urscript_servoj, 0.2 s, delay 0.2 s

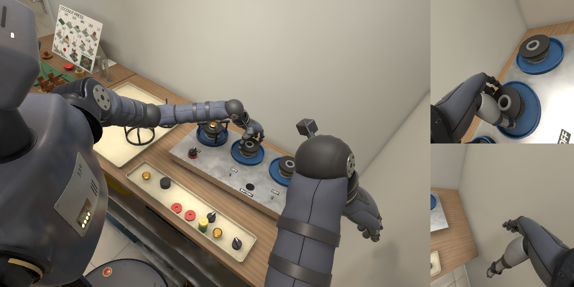R joints 85 18 -57 90 49 -103 55, 608 -59 432, 0 0 -100, 100 0 0, 96, tips 15 -12 123, 21 106 124, 4 106 125, -13 107 122, -28 104 102. L joints 21 43 -9 86 29 -69 26, 586 462 122, 0 0 -100, -94 -35 0, 57, tips 16 4 125, 15 -92 125, 6 -45 62, -10 -42 56, -22 -41 51. Torso joints 822. Base. Camera 323 -285 871, 10 70 -71, 99 -6 9
servoj([1.4871, 0.3218, -0.9914, 1.5706, 0.8637, -1.8057, 0.9547]) # right
rq_move(0) # right
set_thumb([0.015, -0.012, 0.123]) # right
set_index([0.021, 0.106, 0.124]) # right
set_middle([0.004, 0.106, 0.125]) # right
set_ring([-0.013, 0.107, 0.122]) # right
set_little([-0.028, 0.104, 0.102]) # right
servoj([0.3742, 0.7573, -0.1631, 1.5085, 0.5137, -1.1983, 0.4533]) # left
rq_move(102) # left
set_thumb([0.016, 0.004, 0.125]) # left
set_index([0.015, -0.092, 0.125]) # left
set_middle([0.006, -0.045, 0.062]) # left
set_ring([-0.010, -0.042, 0.056]) # left
set_little([-0.022, -0.041, 0.051]) # left
set_torso([0.822])
set_base([0.000, 0.000, 0.0000])

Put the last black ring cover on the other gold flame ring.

servoj([0.3719, 0.7562, -0.1630, 1.5068, 0.5128, -1.1942, 0.4531]) # left
rq_move(88) # left
set_thumb([0.016, 0.008, 0.125]) # left
set_index([0.015, -0.097, 0.126]) # left
set_ring([-0.011, -0.043, 0.056]) # left
set_little([-0.021, -0.041, 0.051]) # left
set_base([0.000, 0.000, 0.0002])
